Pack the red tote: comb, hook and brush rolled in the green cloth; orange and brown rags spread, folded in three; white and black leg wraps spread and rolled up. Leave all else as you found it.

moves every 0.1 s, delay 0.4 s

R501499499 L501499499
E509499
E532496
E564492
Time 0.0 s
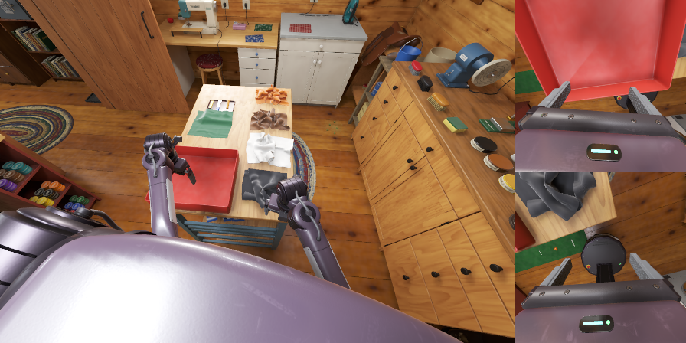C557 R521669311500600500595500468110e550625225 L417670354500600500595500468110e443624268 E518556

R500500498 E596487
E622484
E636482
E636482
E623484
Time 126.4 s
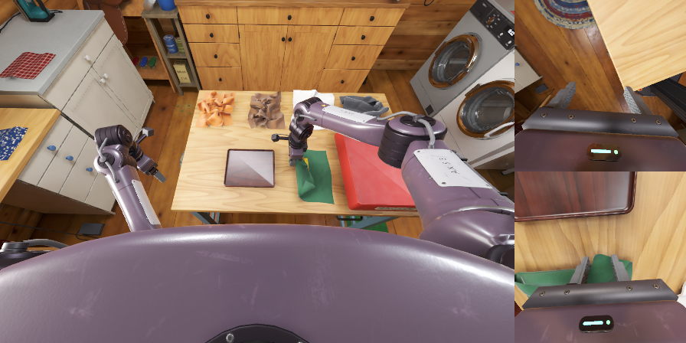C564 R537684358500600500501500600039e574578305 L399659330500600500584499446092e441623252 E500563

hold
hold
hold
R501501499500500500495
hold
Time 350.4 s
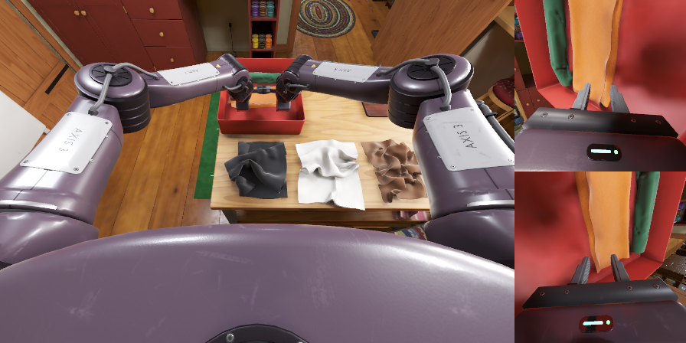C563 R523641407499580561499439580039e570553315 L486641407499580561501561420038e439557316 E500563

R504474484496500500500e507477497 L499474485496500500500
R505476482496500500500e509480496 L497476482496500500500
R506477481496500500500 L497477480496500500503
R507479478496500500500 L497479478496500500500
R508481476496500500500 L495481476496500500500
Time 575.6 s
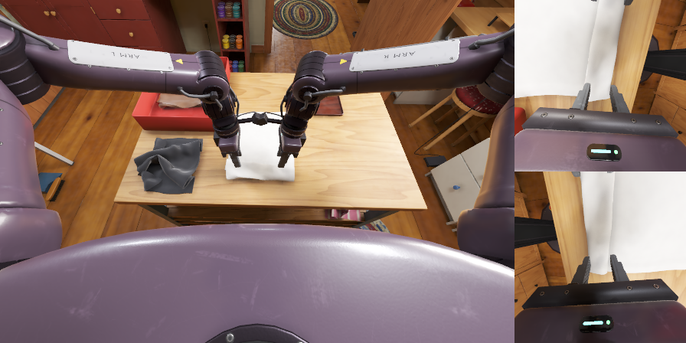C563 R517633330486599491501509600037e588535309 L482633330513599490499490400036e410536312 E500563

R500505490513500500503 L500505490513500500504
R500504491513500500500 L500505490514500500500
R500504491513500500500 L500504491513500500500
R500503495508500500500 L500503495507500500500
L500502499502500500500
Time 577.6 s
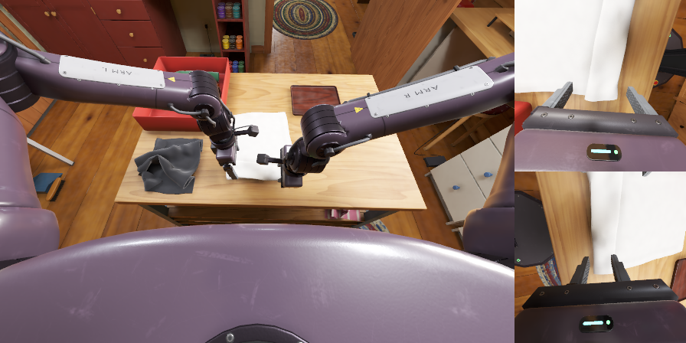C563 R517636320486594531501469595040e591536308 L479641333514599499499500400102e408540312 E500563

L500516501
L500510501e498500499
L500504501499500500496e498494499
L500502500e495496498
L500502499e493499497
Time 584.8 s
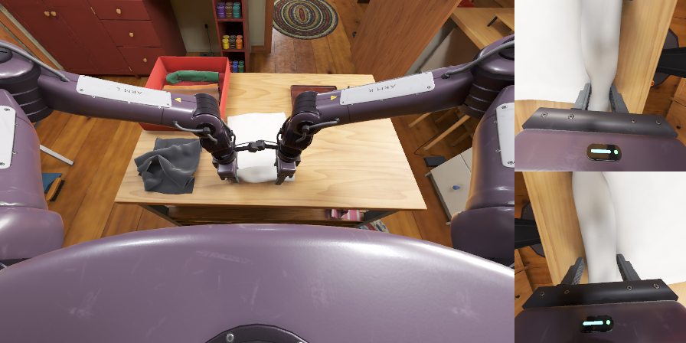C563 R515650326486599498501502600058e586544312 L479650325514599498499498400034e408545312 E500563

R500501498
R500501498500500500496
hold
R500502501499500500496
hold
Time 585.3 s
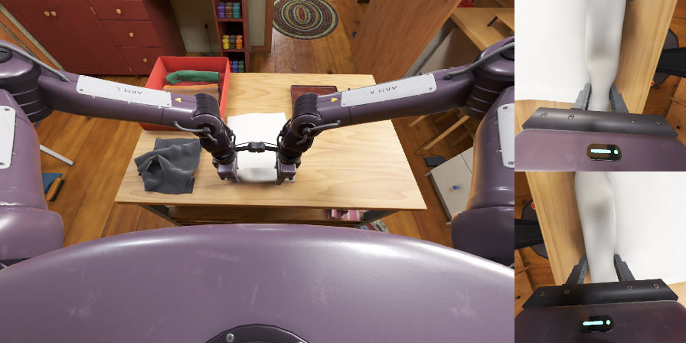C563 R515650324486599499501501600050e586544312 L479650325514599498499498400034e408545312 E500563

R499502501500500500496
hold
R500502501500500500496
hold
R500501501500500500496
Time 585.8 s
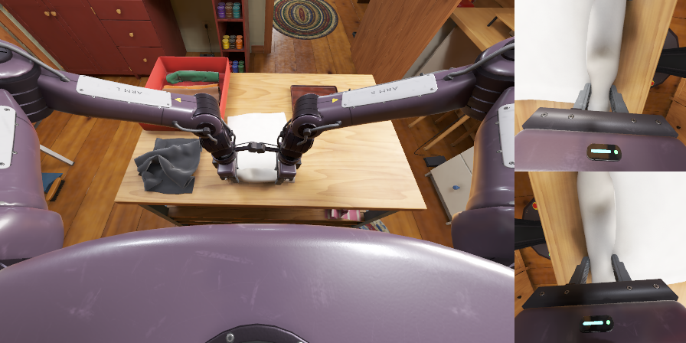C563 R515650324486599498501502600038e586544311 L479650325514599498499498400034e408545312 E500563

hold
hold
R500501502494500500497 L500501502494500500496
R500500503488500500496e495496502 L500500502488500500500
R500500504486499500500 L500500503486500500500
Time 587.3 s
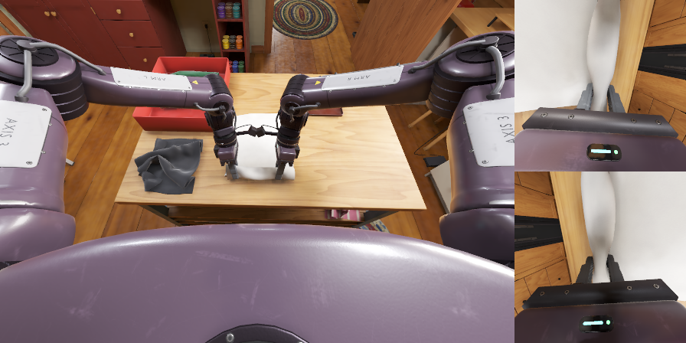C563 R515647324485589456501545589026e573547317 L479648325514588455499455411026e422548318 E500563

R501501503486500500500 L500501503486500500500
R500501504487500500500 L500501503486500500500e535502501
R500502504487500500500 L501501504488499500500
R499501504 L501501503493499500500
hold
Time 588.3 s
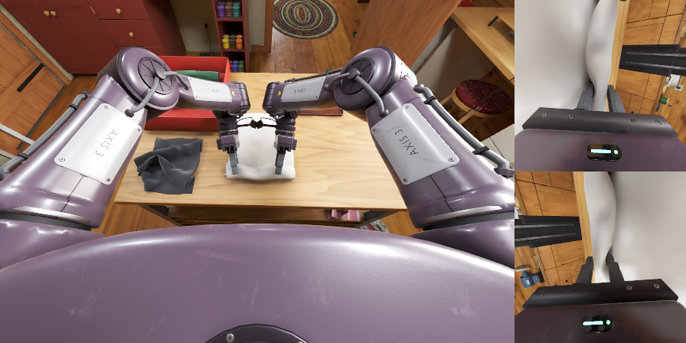C563 R515645325485564425501576565026e544553318 L479645326514564425500424435026e450553319 E500563

R500501511504500500500
R500500516507500500500
R500500519509500500500
R500499518509500500503
R500495516511500500500
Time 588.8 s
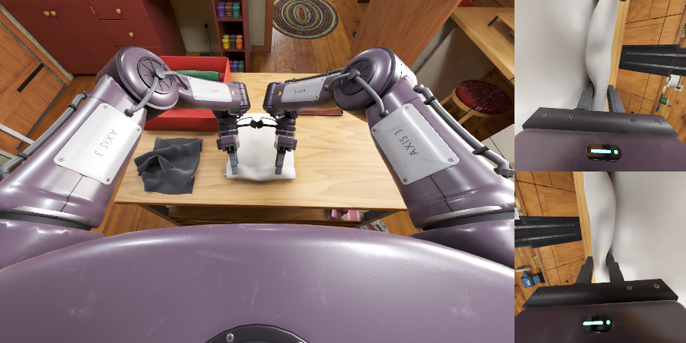C563 R515645326485565426501575566026e545552319 L479645326514564425500424435026e450553319 E500563

R500492514513500499504
R500490514513500500500
R500491510513500500500
R500494503513500500500
R500496496514500500504
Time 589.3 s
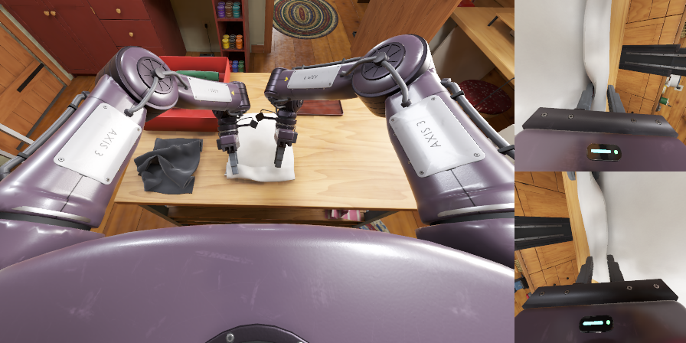C563 R515643333485578439500561579027e556547319 L479645326514564425500424435026e450553319 E500563

R500496493514500500500
R500496493513500500500
R500496493513500500500e530486488
R500496492513500500504
R499496492513500500500
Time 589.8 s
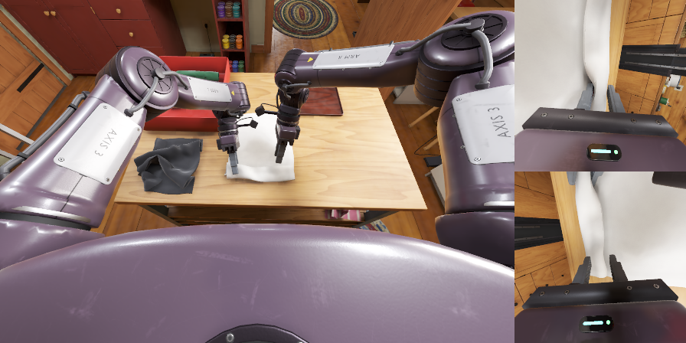C563 R515638334486591462501539592034e574540315 L479645326514564425500424435026e450553319 E500563

R499498492513500500500
R500501493513500500500
R500504493513500500500
R500505492513500500500
R499506492513500500500
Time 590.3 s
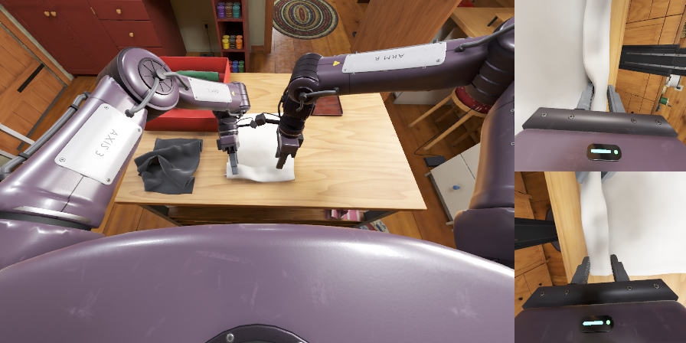C563 R515635330486598487501513599038e585536311 L479646326514564425500424435026e450553319 E500563

R499506492513500500500
R499505492513500500500e500497499
R500504492513500500500
R500504493512500500500
R499503497507500500500
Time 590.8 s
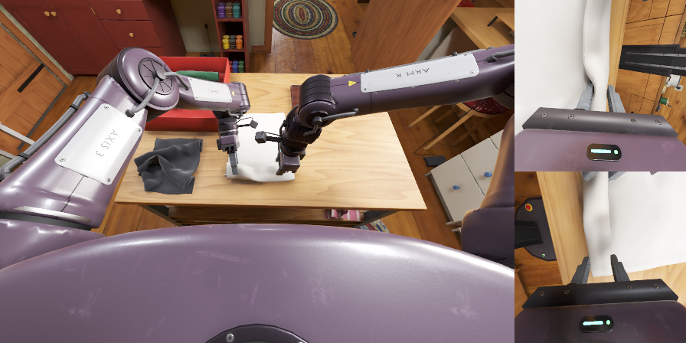C563 R515636325486598512501488599038e590537308 L479646326514564425500424435026e450553319 E500563

hold
hold
R500508500
R500514500
R500517500
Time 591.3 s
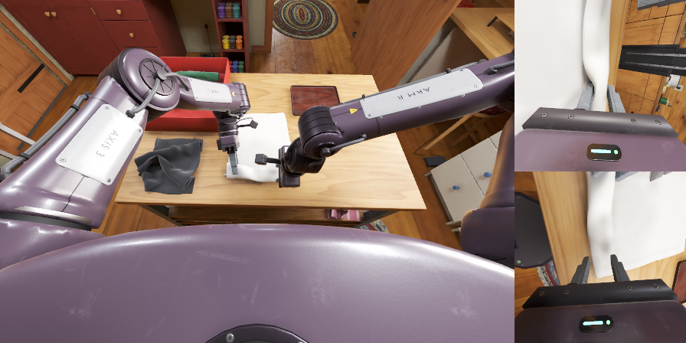C563 R515638321486594531501469595038e590537309 L479646326514564425500424435026e450553319 E500563

R499516501
R499515501
R500513503
R500512504
R500512503e496500502
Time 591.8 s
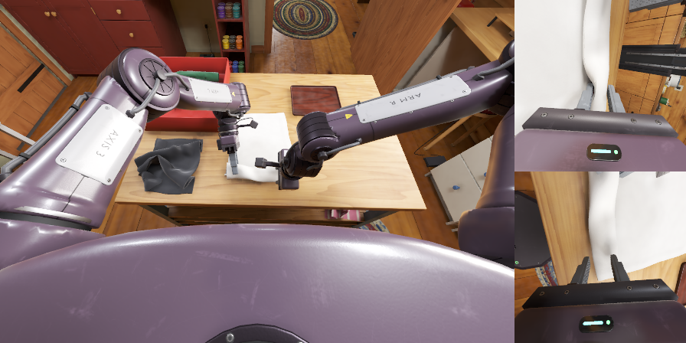C563 R515643321486594531501469595038e589541310 L479646326514564425500424435026e450553319 E500563

R500508502e496498502
R499503502500500500496e500500500
hold
R500502500
R500503499
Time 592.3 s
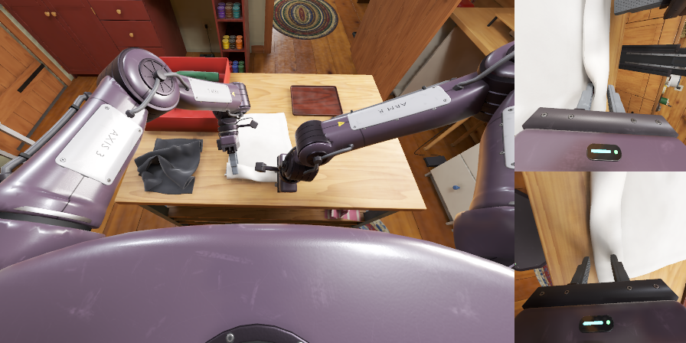C563 R515649322486594531501469595038e587543311 L479646326514564425500424435026e450553319 E500563

R500503499
R499502499500500500496
R499502499
R499503499499500499496
R500503499
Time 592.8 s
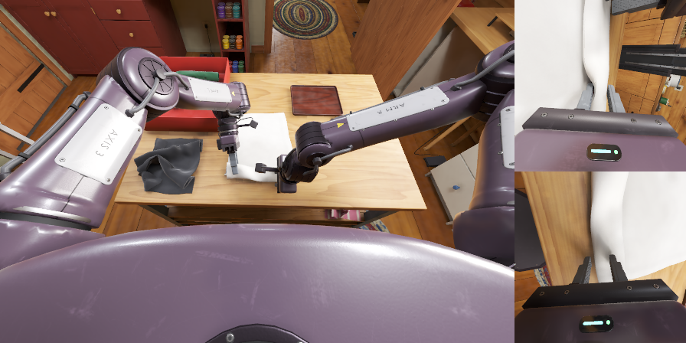C563 R515649321486594531501469595034e588544311 L479646326514564425500424435026e450553319 E500563

R500503500500500500496
R500503500
R500503499500500500496
hold
R500503499499500500496
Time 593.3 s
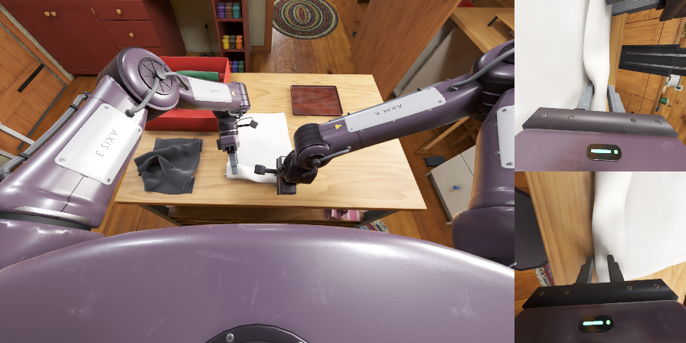C563 R515649320487594531501469595022e587544311 L479646326514564425500424435026e450553319 E500563

hold
R500503501500500500496
R500503501
R500503501499500500497
hold
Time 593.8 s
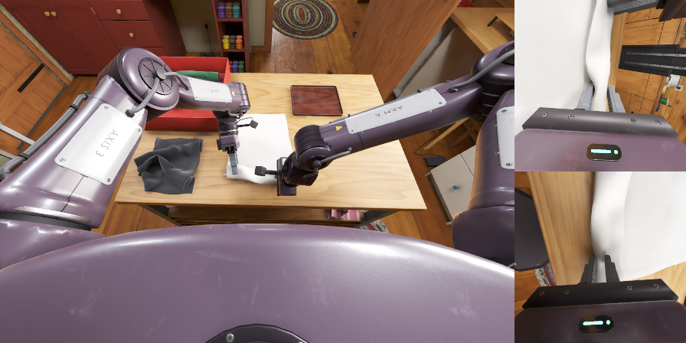C563 R515650320486594531501469595015e587545311 L479646326514564425500424435026e450553319 E500563

R500503502500500499497
hold
hold
R500500495495500500497
R500496489490500500500
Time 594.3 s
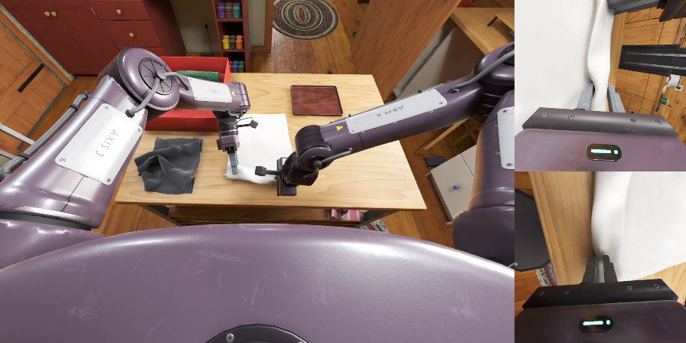C563 R515650320486594531501469595009e587545311 L479646326514564425500424435026e450553320 E500563

R500495486488500500500
R500495486488500500500
R500495493488500500500
R499494501487500500500e502491498
R499494504487500500500e499491499
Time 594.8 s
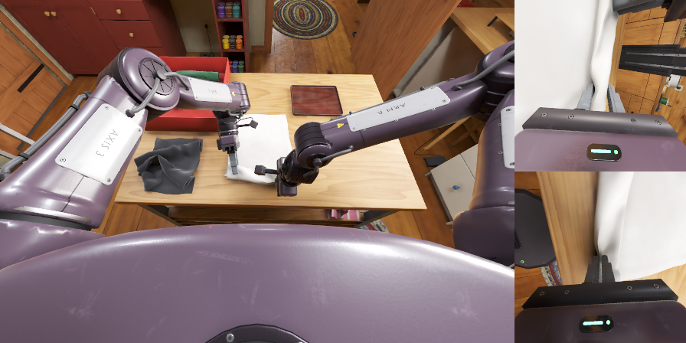C563 R515648316486597522501478597005e588543310 L479646326514564425500424435026e450553319 E500563

R499495505488500500500
R499495504488500500506
R499495504487500500500
R500497506487499500500
R500499508486499500500
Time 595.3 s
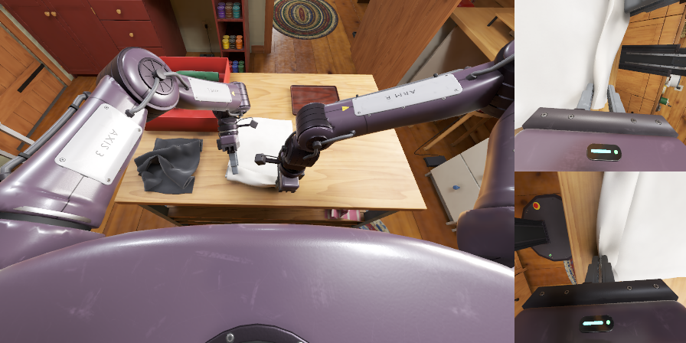C563 R515644314486599499501501600005e589541310 L479646326514564425500424435026e450553319 E500563

R499499509486500500500
R499498509486500500500
R500498509486500499500
R500499509487500499500
R499502509488500500500
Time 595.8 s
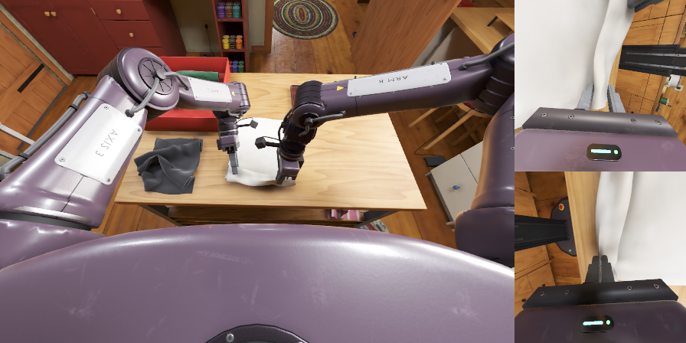C563 R515641317486596475500525597005e585541312 L479646326514564425500424435026e450553319 E500563

R499504509488500500500
R500505509488500500500
R500505510489500500500
R500505510489500499500
R500506510489500499500
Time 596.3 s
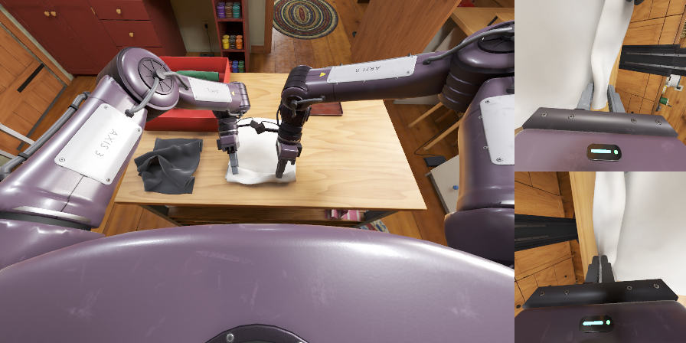C563 R515640321486587452500548588004e575544316 L479646326514564425500424435026e450553319 E500563

R500508509490500500500
R500510509492500500500
R500511509492500500500e475503500
R500510510493500500500e477503498
R499507507
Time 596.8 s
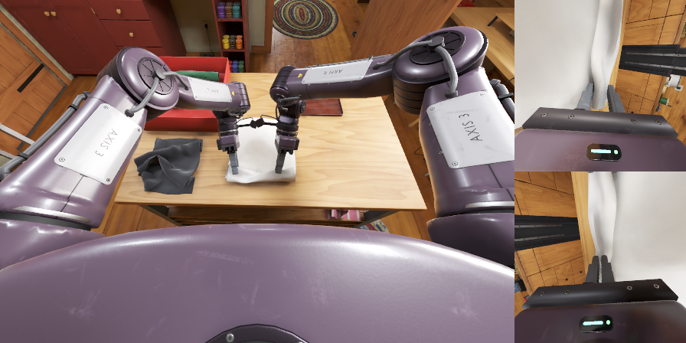C563 R515642325485575435501565576004e557549319 L479646326514564425500424435026e450553319 E500563

hold
hold
hold
hold
R500502504
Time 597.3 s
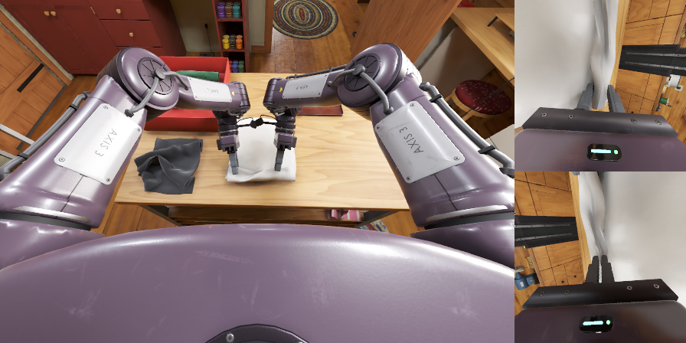C563 R515646328486568428500573569004e545552318 L479646326514564425500424435026e451553319 E500563

L500503507501500500503
L500502513505500500503
L500500517508500500504
L499499519508500500500
L499498517509500500503
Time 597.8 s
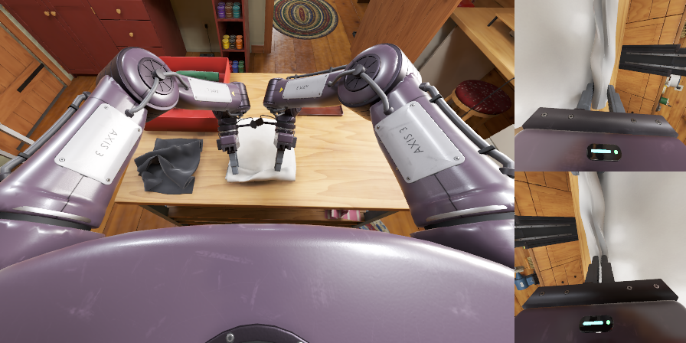C563 R515645328485568428500573569004e545552319 L479646326514565425500425434026e450553319 E500563

L500494514512500501500
L500490513513500500500
L500488513513500500500
L501491508513500500503
L502495500514500500500
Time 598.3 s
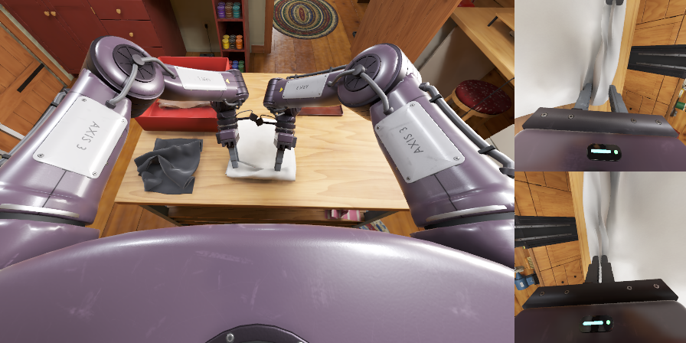C563 R515646328485568428500573569004e545552318 L479644333513577438500438422032e442548320 E500563

L503496494514500500500
L503496492513500500500
L503497492513500500500
L503497492513500500500
L504497492513500500503
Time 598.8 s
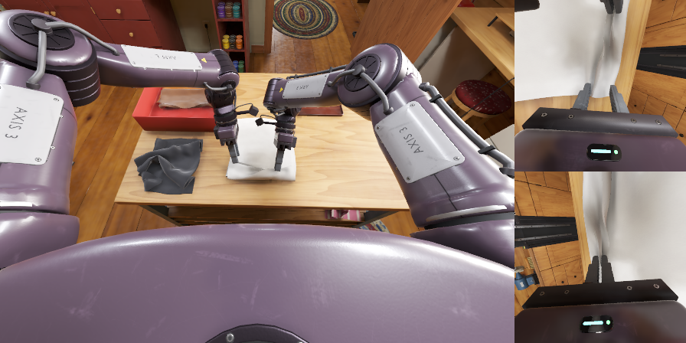C563 R515645328485568428500573569004e545552319 L480638335514591461499460408035e423541317 E500563

L504496492513500500500
L502499491513500500500
L501503492513500500500
L501505492513500500500
L500505492513500500500
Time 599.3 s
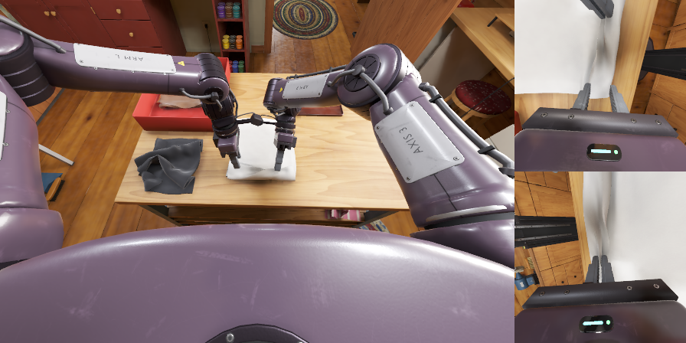C563 R515645328485568428500573569004e545552319 L482635329514598485499485401035e411537313 E500563

L500505492513500500500e495495496
L501505491513500500500
L501505491513500500500
L500505491514500501500
L500504494511500501500
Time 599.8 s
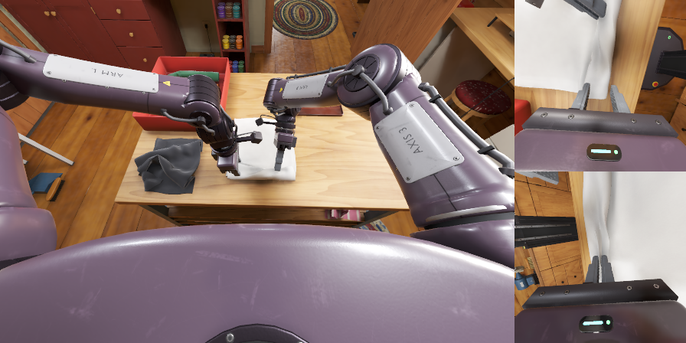C563 R515646328485568428500573569004e545552319 L482637324514598511499511401038e406537310 E500563

L501503498
hold
hold
hold
L500507504
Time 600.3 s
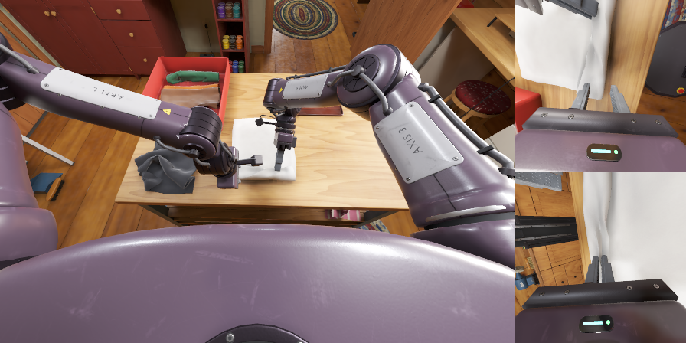C563 R515646328485568428500573569004e545552319 L482638320514594531499531405038e408538311 E500563

L500513507
L500515508
L501515507
L501514506
L501514504
L500514503e502503501
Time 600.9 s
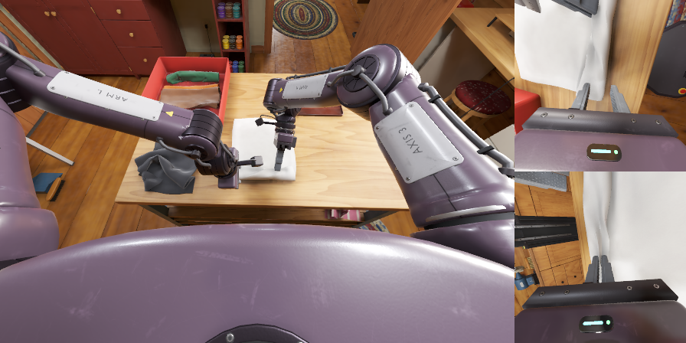C563 R515646328485568428500573569004e545552319 L482641322514594530499531405038e408540312 E500563

L500513503e502503501
L501508503e502501501
L500504501500500500496
hold
L501502500
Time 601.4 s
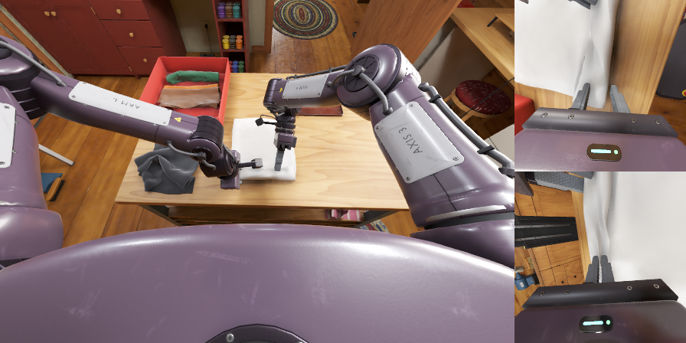C563 R515645328485568428500573569004e545552319 L482648324514594530499531405038e409544313 E500563

L501502499
L500503499500500500496
L500503500
L500503500499500500496
L501502499
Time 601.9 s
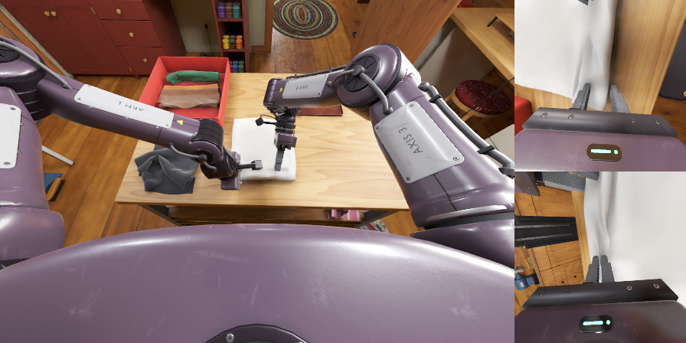C563 R515645328485568428500573569004e545552319 L482649324514594531499531405034e410544313 E500563

L501502499500500500496
L500503499
L500504499500500500496
hold
L500503499499500500496
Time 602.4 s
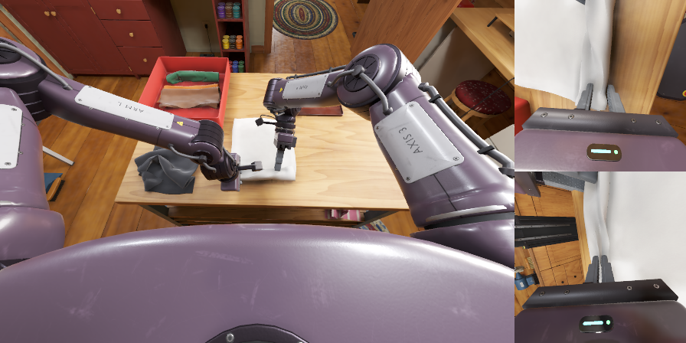C563 R515645328485568428500573569004e545552319 L482649323514594530499531405023e409545313 E500563

hold
L500503500500500500496
hold
L500504501499500500497
hold
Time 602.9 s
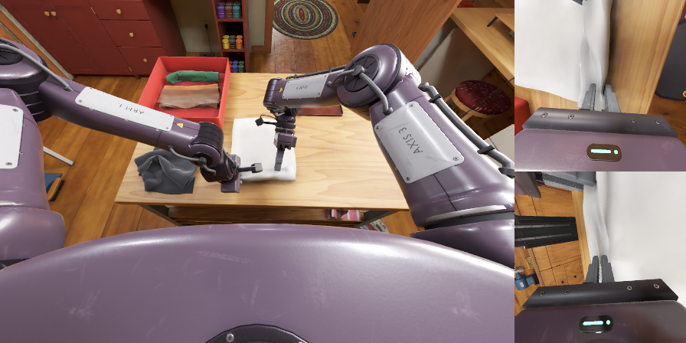C563 R515645328485568428500573569004e545552319 L482650322515594530499531405016e409545313 E500563

L500504500499500501497
hold
hold
R501502500 L500501492495500500500
R501502497 L500497483490500500497
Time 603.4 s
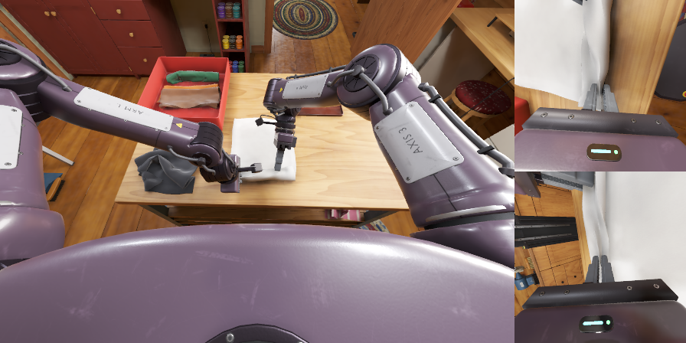C563 R515645328485568428500573569004e545552319 L482650322515594531499531405010e409545313 E500563

R500501496 L500495480488500500500
R500501496499500500500 L501494482488500500500
L501494490487500500500
L501494499487500500500e498491498
L500495504487500500500e500490499
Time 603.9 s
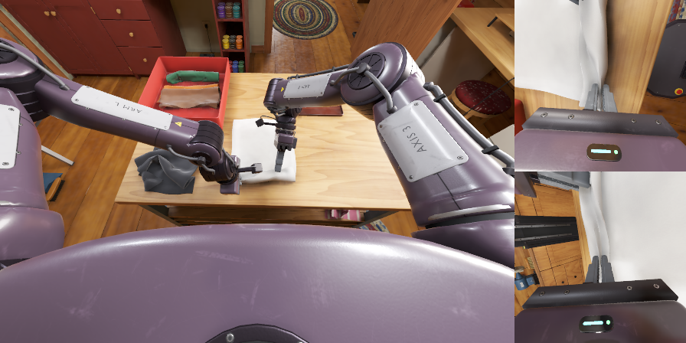C563 R515645327485568428500573569004e548551319 L482648317514596522499522403008e408544312 E500563

L500495504487500500500e500493499
L501494504488500500500e499496499
L501495504488500500500
L500496506487500500500
R500502504 L500498508486501500500
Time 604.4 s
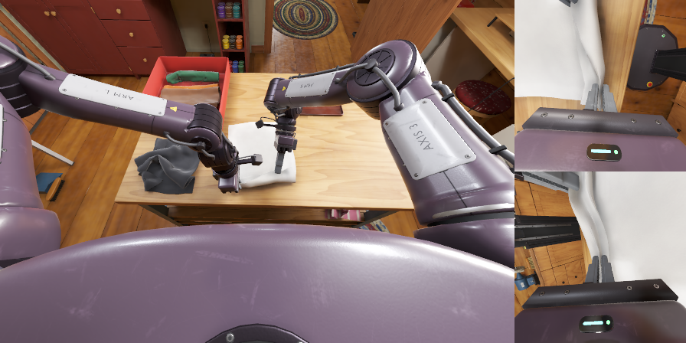C563 R515645325485568428500573568004e549552319 L482645314514599499499499400008e408541312 E500563

L500499509486500500500
R501503504 L501499509486500500500
R501503504 L501498509486500501500
R501503505 L501498509486500501500
R500503505 L500501509487500500500
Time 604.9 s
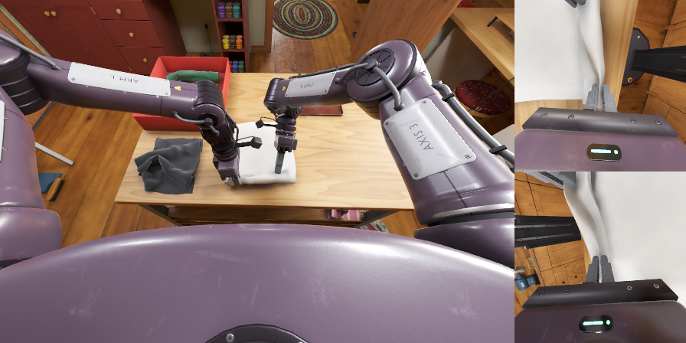C563 R515645326485568428500573568004e548551319 L482641316514596475499475403008e411542313 E500563

R500503505 L500504509488500500500
R500503505 L500505510489500500500
R500503505 L500505511489500500500
R500503505 L500506510488500500500
R500503505 L500506511489500500500
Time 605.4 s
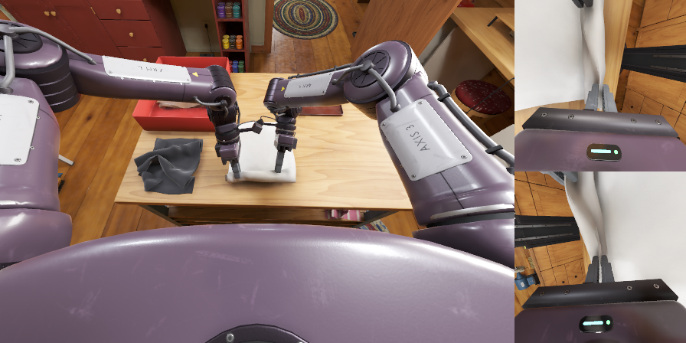C563 R515645326485568428500573568004e547551319 L482640320514586451499451413008e421544317 E500563

R500503505 L500508511491500501500
R501504506 L500511511492500501500
R501504506 L500512511492500500500
R500504505 L501512511493500500500e524506498
L501508508e509501499
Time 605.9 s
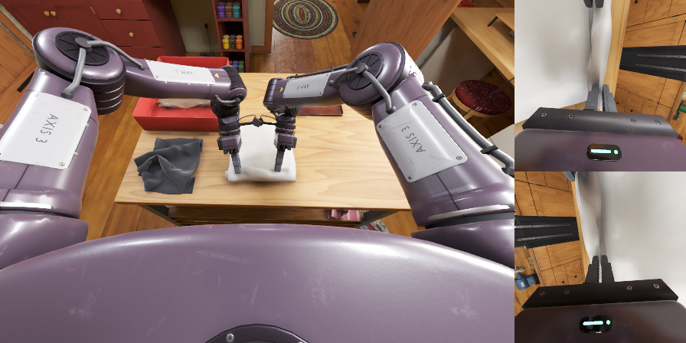C563 R515645327485568428500573568004e545552319 L482642325514575435499434424008e439549320 E500563

hold
hold
hold
L500503504
R500503504
